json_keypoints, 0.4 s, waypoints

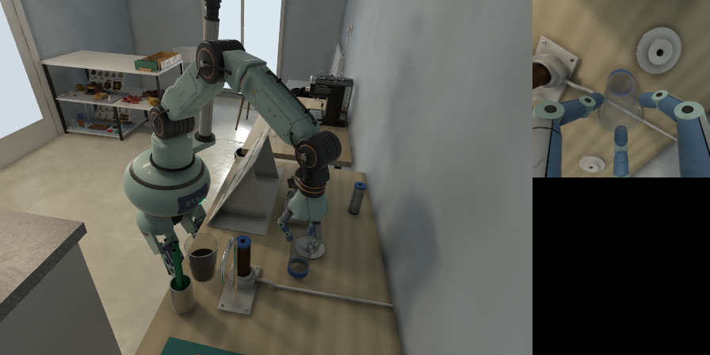R 574 -81 978, 0 0 -100, 85 53 0, 49, tips 0 -33 146, 29 16 146, -28 16 146. Base. Camera 821 -604 1523, -49 68 -54, 79 61 5
{"arm": {"points": [574.0, -80.6, 1097.6, 544.2, -99.5, 977.8, 603.1, -62.6, 977.5], "thumb": [0.0, -33.1, 145.5], "index": [28.7, 16.3, 145.7], "middle": [-28.0, 15.9, 145.5]}, "base": [0.0, 0.0, 0.000]}

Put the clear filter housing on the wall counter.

{"arm": {"points": [574.2, -80.5, 1095.9, 550.9, -95.6, 976.0, 597.4, -66.4, 975.8], "thumb": [0.0, -2.9, 132.0], "index": [-6.1, -5.9, 124.5], "middle": [6.1, -5.8, 124.5]}}
